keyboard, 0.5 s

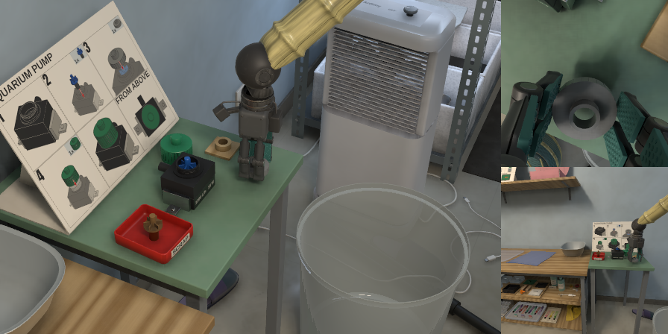R 26 1069 1336, 0 100 0, 26 0 97, 53. Camera 1109, 1 63 78, 100 -1 0

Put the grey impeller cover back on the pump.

> a52 r79 s19 e2 x9
